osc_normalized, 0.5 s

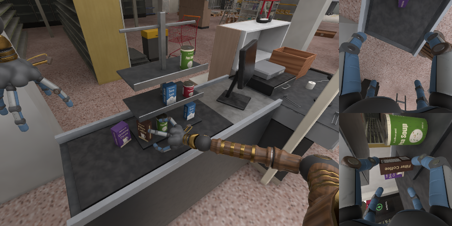R 770 -106 125, 69 66 -29, -64 37 -67, 123, tips 0 -72 179, 71 0 179, 0 71 179, -71 0 179. L 699 355 442, 0 0 -100, 0 -100 0, 195, tips 0 110 179, 110 0 179, 0 -110 179, -110 0 179. Camera 121 -19 798, 76 -18 -63, -23 -97 0

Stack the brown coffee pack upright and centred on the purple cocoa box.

[0.059, 0.057, -0.036, 0.000, 0.001, -0.007, -0.08, 0.000, 0.066, 0.000, -0.066, 0.000, -0.001, 0.000, -0.066, -0.001, 0.068, 0.000, 0.000, -0.002, 0.000, 0.001, 0.000, 0.000, 0.000, -1.00, 0.000, 0.000, 0.000, 0.000, 0.000, 0.000, 0.000, 0.000, 0.000, 0.000, 0.000, 0.000]
